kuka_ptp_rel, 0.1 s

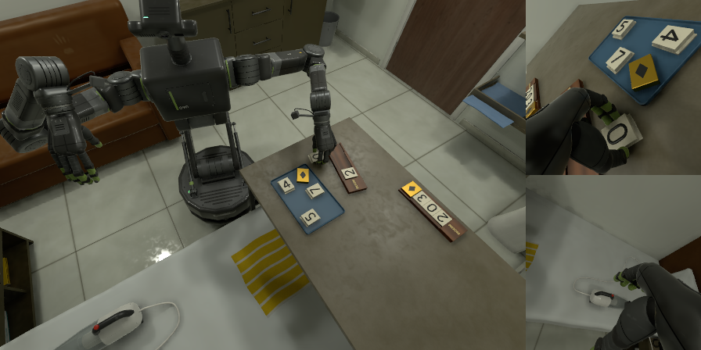R joints 111 54 -46 115 -96 115 -126, 436 -253 309, 0 0 -100, 100 0 0, 96, tips 15 -12 123, 21 106 124, 4 106 125, -13 107 122, -28 104 102. L joints 129 114 -117 129 68 -61 21, 364 446 18, -1 0 -100, -100 -2 1, 40, tips 15 -19 124, 24 -74 125, 6 -74 125, -10 -41 64, -21 -39 58. Torso joints 160. Base. Camera 918 94 849, -52 12 -84, 23 97 -1

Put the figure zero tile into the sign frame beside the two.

R: PTP_REL {A1 0.10, A2 -0.03, A3 0.03, A4 -0.04, A5 0.04, A6 0.07, A7 0.00}
L: PTP_REL {A1 0.29, A2 0.00, A3 0.41, A4 0.11, A5 0.37, A6 -0.58, A7 -0.07}
L: GRIP(25.1)
L: SET_index({index_x -0.2, index_y 1.1, index_z -0.1})
L: SET_ring({ring_x 0.0, ring_y 0.0, ring_z -1.8})
L: SET_little({little_x 0.2, little_y 0.0, little_z -1.5})
